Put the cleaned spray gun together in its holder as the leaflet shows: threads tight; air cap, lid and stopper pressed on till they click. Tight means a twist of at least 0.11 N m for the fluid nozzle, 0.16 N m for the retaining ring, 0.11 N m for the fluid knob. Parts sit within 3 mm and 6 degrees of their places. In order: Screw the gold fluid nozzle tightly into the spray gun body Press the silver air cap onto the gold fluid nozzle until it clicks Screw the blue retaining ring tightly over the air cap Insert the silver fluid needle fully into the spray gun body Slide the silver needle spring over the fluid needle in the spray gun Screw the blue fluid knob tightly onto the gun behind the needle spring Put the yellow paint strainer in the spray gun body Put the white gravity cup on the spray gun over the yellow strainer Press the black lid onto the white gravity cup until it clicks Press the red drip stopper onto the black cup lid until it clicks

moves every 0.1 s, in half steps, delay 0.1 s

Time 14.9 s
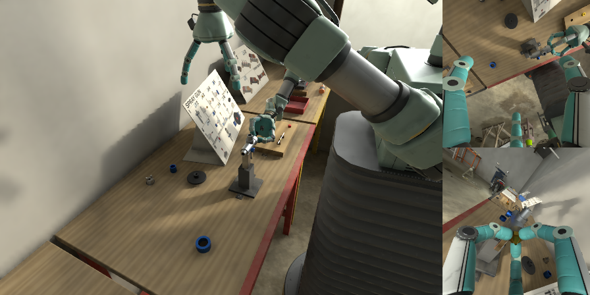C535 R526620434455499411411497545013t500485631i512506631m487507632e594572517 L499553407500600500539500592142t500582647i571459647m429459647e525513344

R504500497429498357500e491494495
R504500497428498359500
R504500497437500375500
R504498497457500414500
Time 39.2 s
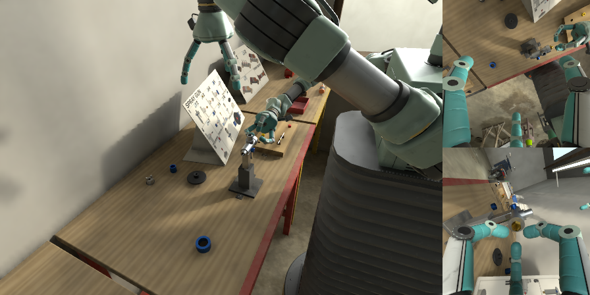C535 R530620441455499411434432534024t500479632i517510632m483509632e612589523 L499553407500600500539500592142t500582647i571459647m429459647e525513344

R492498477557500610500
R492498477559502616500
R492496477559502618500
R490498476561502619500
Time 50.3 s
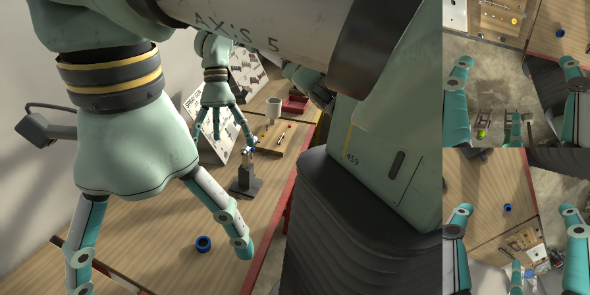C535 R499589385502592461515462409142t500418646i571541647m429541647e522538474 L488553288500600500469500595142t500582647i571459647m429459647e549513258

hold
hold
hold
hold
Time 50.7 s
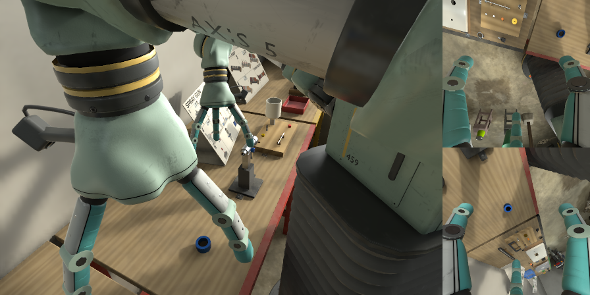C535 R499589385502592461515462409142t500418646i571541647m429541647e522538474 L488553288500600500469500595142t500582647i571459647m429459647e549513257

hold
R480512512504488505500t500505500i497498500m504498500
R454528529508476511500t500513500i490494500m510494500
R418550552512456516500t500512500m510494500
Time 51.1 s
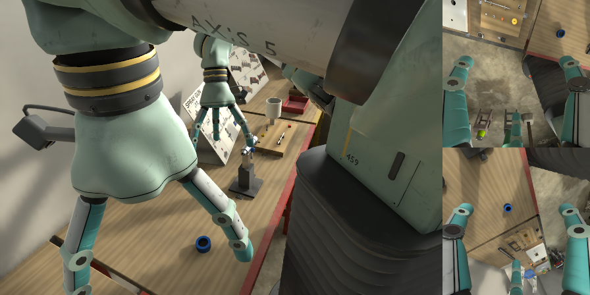C535 R499589385502592462516462409142t500420647i570540647m430541647e522538474 L488553288500600500469500595142t500582647i571459647m429459647e549513257

R391568572516442520500t500509499i491495499m509495499
R372578584518432524500t500506500i491495500m509495500
R362586590520426525500t500505500i491495500m509494500
R359588591523424524500t500505500i490494500m510494500e455528470
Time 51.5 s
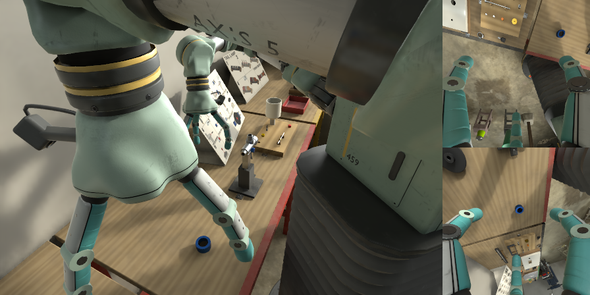C535 R485598394502595468541470414116t500434646i557533647m443533647e519541473 L488553288500600500469500595142t500582647i571459647m429459647e549513257

R359588591522422522500t500506500i490494500m510494500e447536463
R359590591523422520500t500507500i490494500m510494500e440534452
R359590591522422517500t500508500i490494500m510494500e437532444
R359592591522420517500t500508500i490494500m510494500e429530430
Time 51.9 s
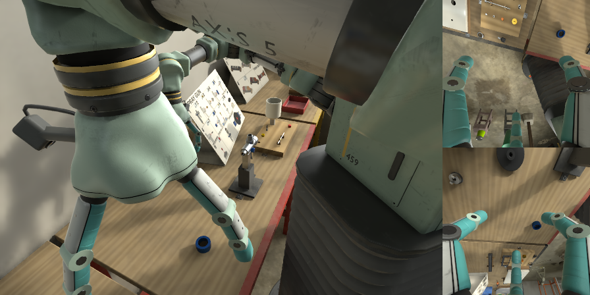C535 R463611407502598479574484434093t500441647i545526647m455526647e513546469 L488553288500600500469500595142t500582647i571459647m429459647e549513257

R362594590522420515500t500509500i490494500m510494500e424534418
R366600587523420513500t500509500i489494500m511494500
R374604581522422510500t500511500i489494500m511494500
R404604561520430509500t500512500i495497500m505497500
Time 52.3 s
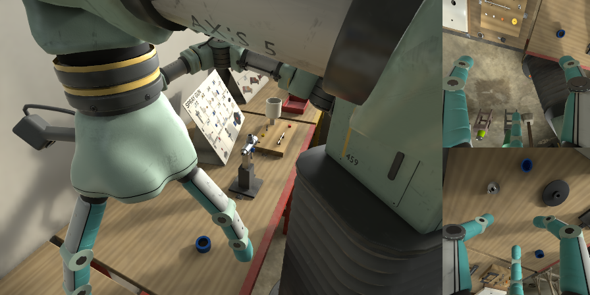C535 R442626421502599490595495468066t500452647i533519647m467519647e503550459 L488553288500600500469500595142t500582647i571459647m429459647e549513257

R437594538515444506500t500512500i496498500m504498500
R470568517511462504500t500511500
Rt500503499i492495498m508495498
Rt500502500i499499500m501499500
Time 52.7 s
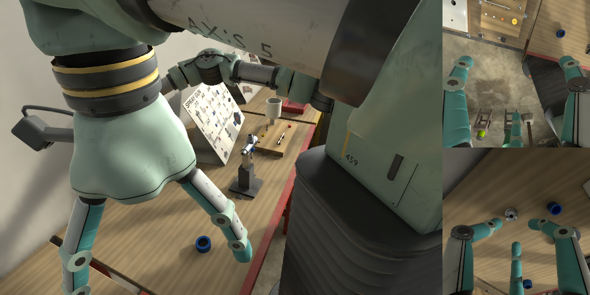C535 R429641429501600498600499499047t500467647i526515647m474515647e495559448 L488553288500600500469500595142t500582647i571459647m429459647e550513257

Rt500504499i495497498m505497498
Rt500510497i490495496m509495496
Rt500501500i501500500m499501500
Ri506503502m494503502
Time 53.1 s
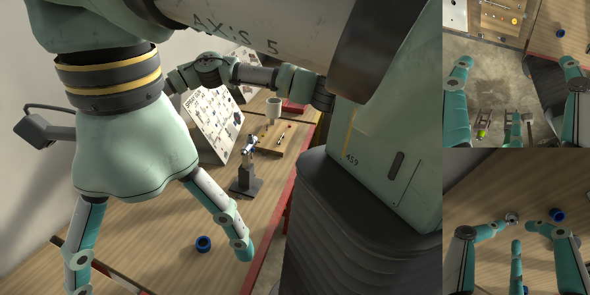C535 R429643430500600500600500503032t500473645i520511645m480511645e494560447 L489553288500600500469500595142t500582647i571459647m429459647e550513257

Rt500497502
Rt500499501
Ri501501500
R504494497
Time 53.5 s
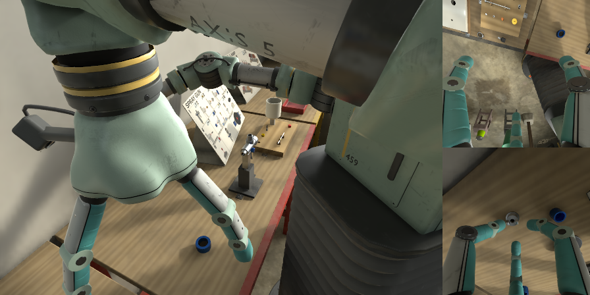C535 R429643430500600500600500503042t500471647i525514647m475514647e494561446 L488553288500600500469500595142t500582647i571459647m429459647e550513257

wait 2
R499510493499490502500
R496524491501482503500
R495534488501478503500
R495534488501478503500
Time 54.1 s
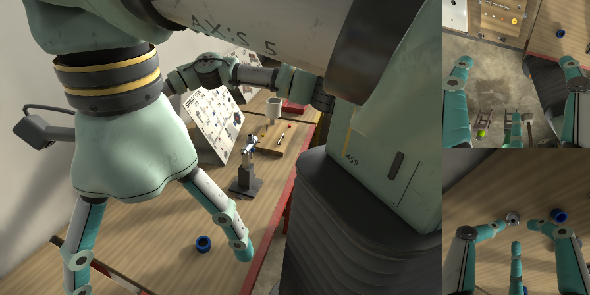C535 R428644429500600500600500506042t500471647i525514646m475514647e494561446 L488553288500600500469500595142t500582647i571459647m429459647e550513257

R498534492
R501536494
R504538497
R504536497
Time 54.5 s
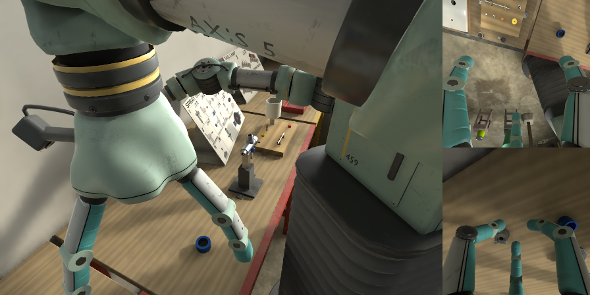C535 R427650428499600500599501515042t500471647i525514646m475514647e493565444 L488553288500600500469500595142t500582647i571459647m429459647e550513257

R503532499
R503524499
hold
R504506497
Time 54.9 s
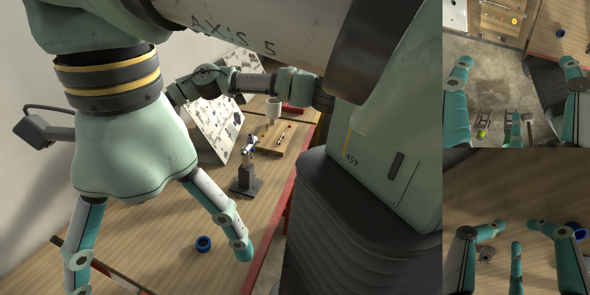C535 R427655428499600500599501516042t500471647i525514646m475514647e492569442 L488553288500600500469500595142t500582647i571459647m429459647e550513257

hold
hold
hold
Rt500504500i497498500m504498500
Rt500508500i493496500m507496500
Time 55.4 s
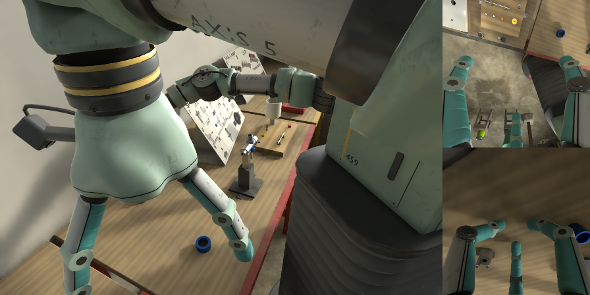C535 R427656428499600500599501516042t500471647i525514646m475514647e492570442 L488553288500600500469500595142t500582647i571459647m429459647e550513257

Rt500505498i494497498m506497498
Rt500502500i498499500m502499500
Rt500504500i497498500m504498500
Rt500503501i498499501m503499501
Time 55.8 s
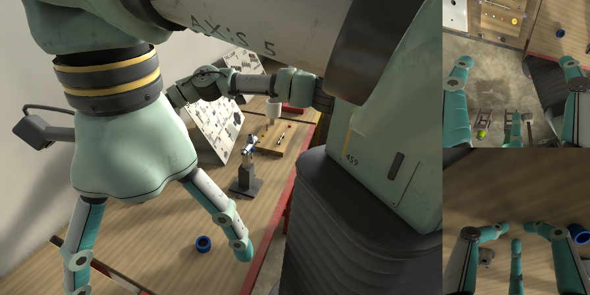C535 R427657428499600500599501516029t500477646i519511645m481511646e492570442 L488553288500600500469500595142t500582647i571459647m429459647e550513257

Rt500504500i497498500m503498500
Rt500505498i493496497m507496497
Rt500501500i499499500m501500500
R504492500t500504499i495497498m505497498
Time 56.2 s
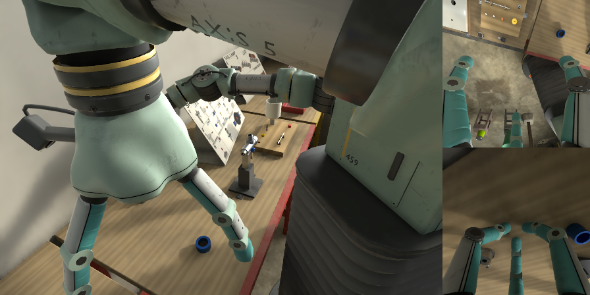C535 R427657428499600500599501516020t500482646i516509646m485509646e492570442 L488553288500600500469500595142t500582647i571459647m429459647e550513257

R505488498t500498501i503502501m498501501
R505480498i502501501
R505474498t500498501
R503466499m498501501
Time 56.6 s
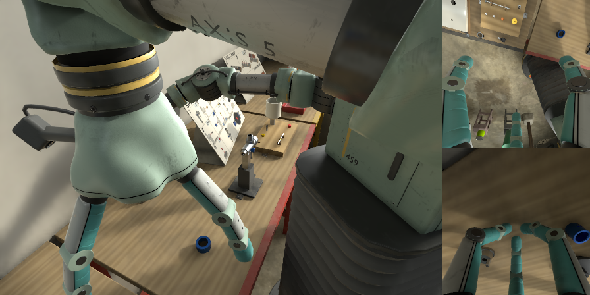C535 R427656428499600500599501516019t500482646i515509645m486508646e492569443 L488553288500600500469500595142t500582647i571459647m429459647e550513257

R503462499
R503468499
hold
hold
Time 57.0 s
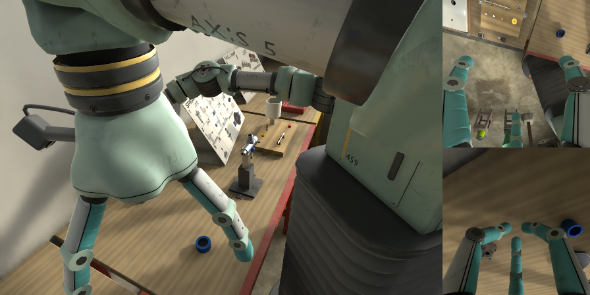C535 R427651428498600500599501516021t500482647i516509646m484509646e493566444 L488553288500600500469500595142t500582647i571459647m429459647e550513257

hold
hold
R503482490501498503500t500495500i504502500m496502500
R503470479501496503500t500489500i509505500m491505500
R500458454
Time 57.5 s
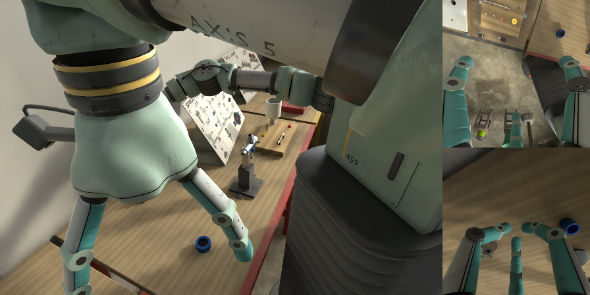C535 R427650428499600500599501516023t500481647i517509646m483510646e493565444 L488553288500600500469500595142t500582647i571459647m429459647e550513257

R497456432
R494462409
R491470401
R491482401
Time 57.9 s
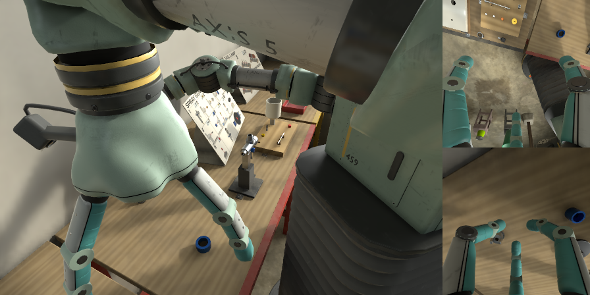C535 R426645420497600500598502517041t500471647i525514646m476514646e492562441 L489553288500600500469500595142t500582647i571459647m429459647e550513257

R494490414
R498494439
R500496463499500502500
hold
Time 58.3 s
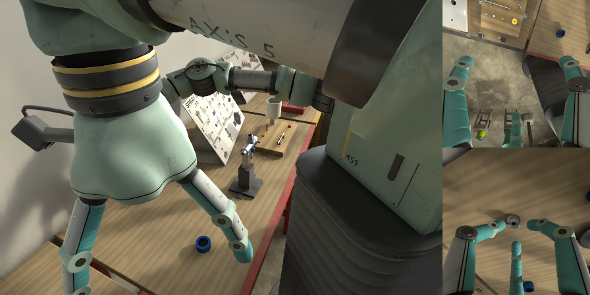C535 R425643406498600500598502517041t500471647i525514646m475514647e489561433 L488553288500600500469500595142t500582647i571459647m429459647e550513257

hold
hold
hold
R506518501500504500500
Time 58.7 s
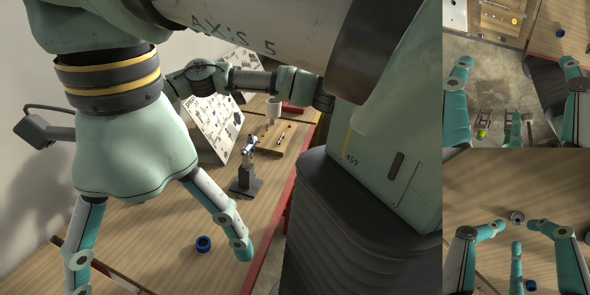C535 R424643404497600500598503517042t500471647i525514646m475514647e488561432 L488553288500600500469500595142t500582647i571459647m429459647e550513257

R506538501500508500500
R508552502
R506552501500506500500
R504546500
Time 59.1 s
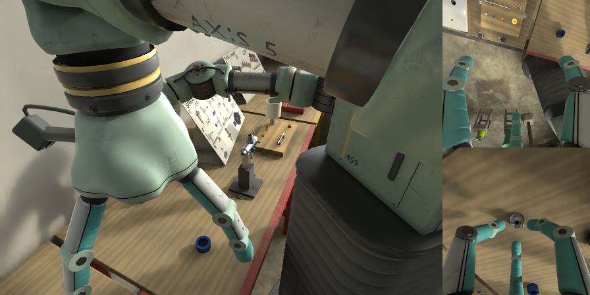C535 R425647405497600500599503515042t500471647i525514646m475514647e488564431 L488553288500600500469500595142t500582647i571459647m429459647e550513257

R503540499
R504532497
R505526498
hold
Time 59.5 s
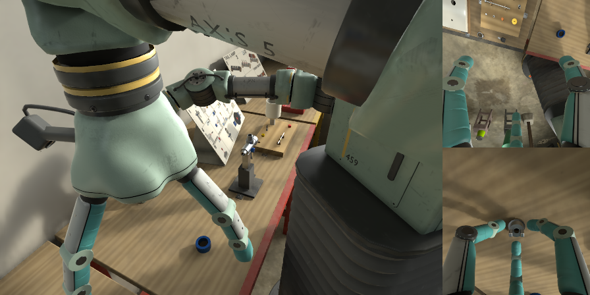C535 R425654405497600500599502514042t500471647i525514646m475514647e488569430 L488553288500600500469500595142t500582647i571459647m429459647e550513257

hold
hold
hold
hold
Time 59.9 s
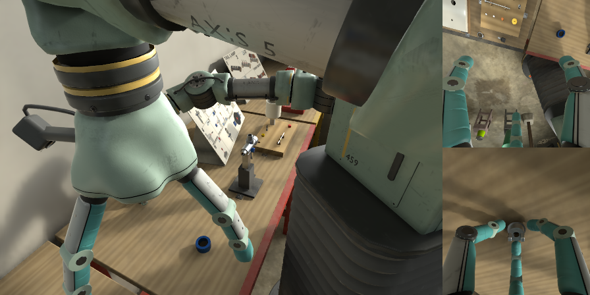C535 R425656405497600500599503513042t500471647i525514646m475514647e488570430 L488553288500600500469500595142t500582647i571459647m429459647e550513257

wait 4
Rt500508500i494497500m507496500
Rt500502499i498499499m503499499
R504496500t500507498i491495497m509495497
Rt500504500i497498500m504498500
Rt500503501m502499501
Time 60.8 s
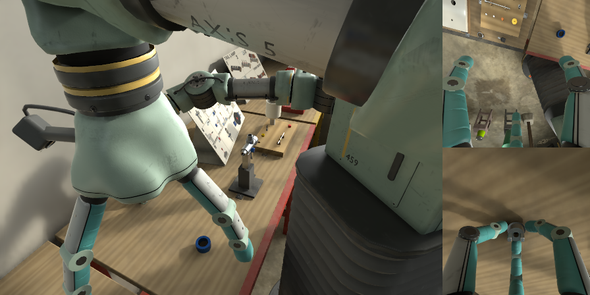C535 R425656405497600500599503513031t500476646i521512645m480512645e488570430 L488553288500600500469500595142t500582647i571459647m429459647e550513257

Rt500502501i499500502m501499501
Rt500503500i498499501
Rt500504498i496498498m505497498
Rt500508497i490494495m511494495
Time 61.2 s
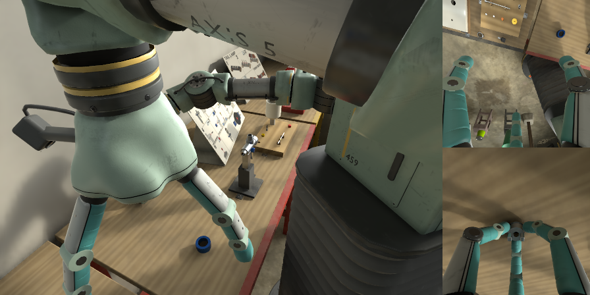C535 R425656405497600500599503513025t500479647i518510647m483510646e488570430 L488553288500600500469500595142t500582647i571459647m429459647e550513257

Ri491495495m510494495
R505494498t500508497i490494495m510494495
R505492498t500509496m511494495
R505484498
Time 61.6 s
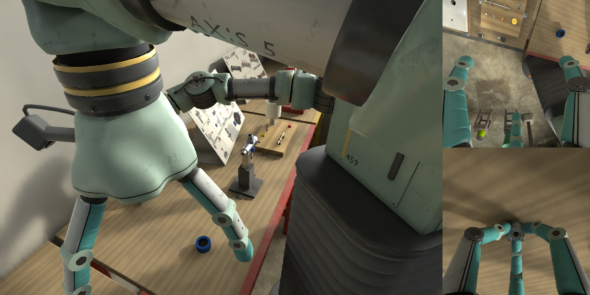C535 R425657405497600500599503513022t500481646i517510645m485509646e488570430 L488553288500600500469500595142t500582647i571459647m429459647e550513257

R504478500
R503470499
R503462499
R504464497
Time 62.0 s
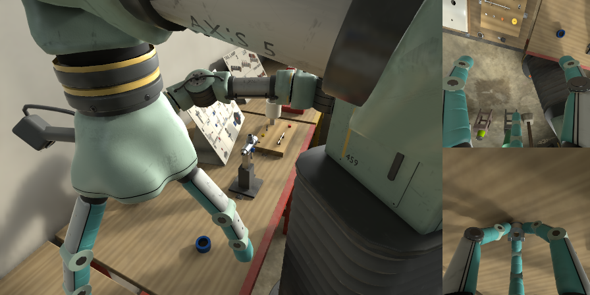C535 R425655405497600500599503513021t500481646i517510645m485509646e488569431 L488553288500600500469500595142t500582647i571459647m429459647e550513257

R504472497i489493495m511493494
R505484498
hold
hold
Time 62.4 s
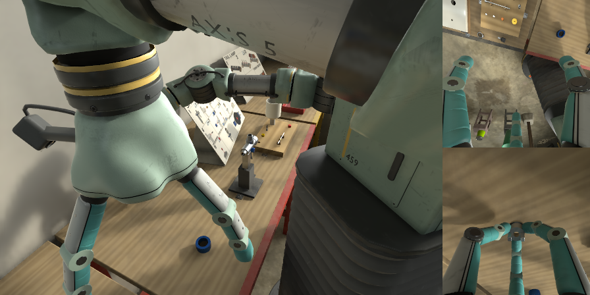C535 R425651405497600500599503513021t500481646i517510646m485509646e488566431 L488553288500600500469500595142t500582647i571459647m429459647e550513257

Rt500509496i488493494
Rm511492494
R516486495498500499500t500510496
R537468491496500500500m512492493
R568442481491500500500e524448559
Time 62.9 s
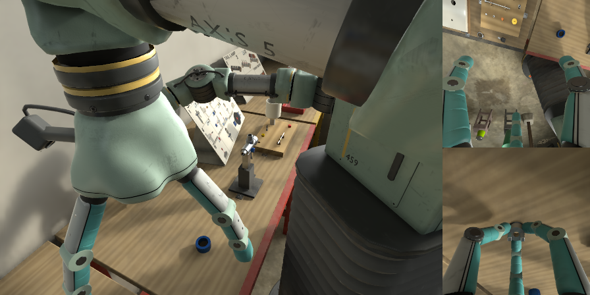C535 R425650405497600500599503513021t500481646i516510646m485509646e488566431 L488553288500600500469500595142t500582647i571459647m429459647e550513257

R602416475485500498500e539430586
R626396468480500498500
R641386465479500497500m512494494
R645382462479498497500
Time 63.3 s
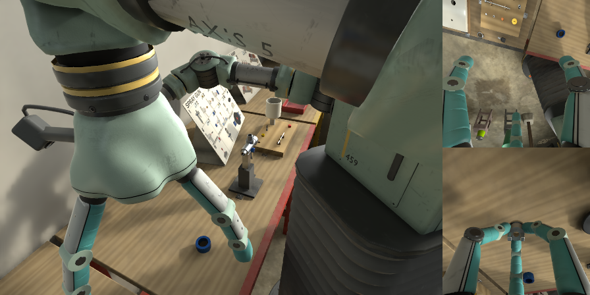C535 R436641402498600494599503513021t500481646i517510646m485508645e493557443 L488553288500600500469500595142t500582647i571459647m429459647e550513257

R646380461479498497500
R646380461479498497500
R646380461478500494500
R648380462478500494500
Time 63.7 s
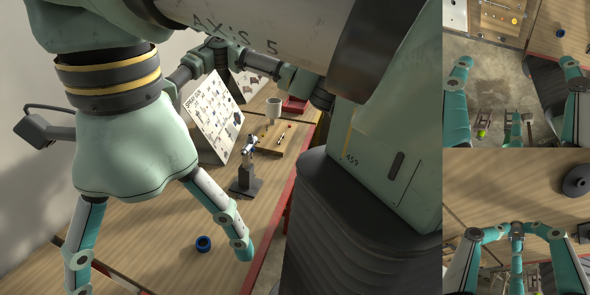C535 R457623396498599483599504514021t500481646i517510646m485509645e503548458 L489553288500600500469500595142t500582647i571459647m429459647e550513257

R648380462478500494500i489493494m510493494
R648380462477498496500e557476550
R648380462479498497500
R635388464480498495500
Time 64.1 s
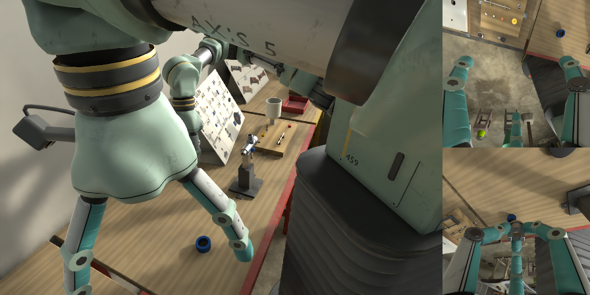C535 R478606390500596472599504513021t500481646i517510646m485509645e513545468 L488553288500600500469500595142t500582647i571459647m429459647e549513257

R616406469484498496500
R586432477489500496500
R554458487
R527478492
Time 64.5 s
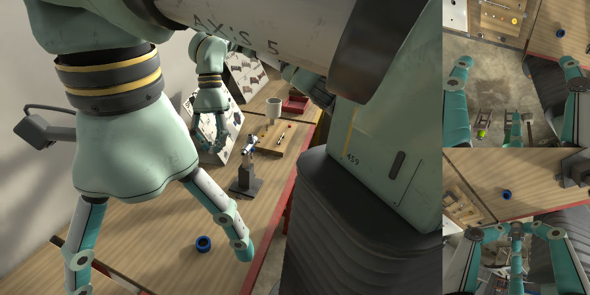C535 R497591386501593463599504513021t500481646i517510646m485509645e519542473 L489553288500600500469500595142t500582647i571459647m429459647e549513257

hold
hold
hold
hold
